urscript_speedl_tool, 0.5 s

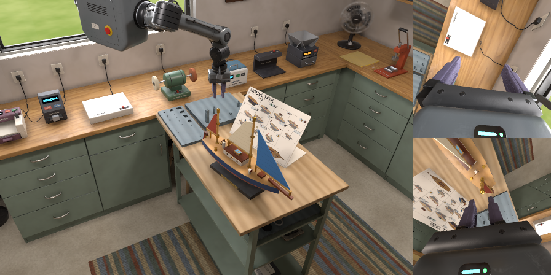R 59 819 1404, 0 100 0, -99 0 -16, 29. L -629 778 2137, -24 94 -25, -66 3 75, 94. Base. Camera 1237, 0 61 79, 100 0 0

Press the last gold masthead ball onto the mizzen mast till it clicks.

speedl(in_tool([0.000, 0.001, -0.023, 0.01, 0.00, 0.00]), a=5) # right
rq_move(0) # right
speedl(in_tool([0.000, 0.000, 0.000, 0.00, 0.00, 0.00]), a=5) # left
rq_move(0) # left
set_base([0.000, 0.000, 0.000])
